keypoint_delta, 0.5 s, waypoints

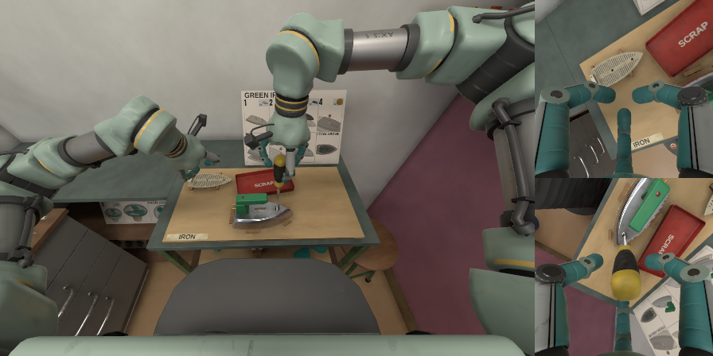R 40 314 318, -2 100 -1, -11 1 99, 59, tips 0 -37 147, 32 19 146, -34 18 146. L -196 368 386, 2 86 51, 100 -3 1, 23, tips 0 20 133, 17 -10 133, -17 -10 132. Base. Camera 559, 0 75 67, 100 0 0

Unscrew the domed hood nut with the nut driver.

R518498506486499492485500501t500499500i500500500m500500500 L501500500505500500496500500t500500500i500500500m500500500 B500500500
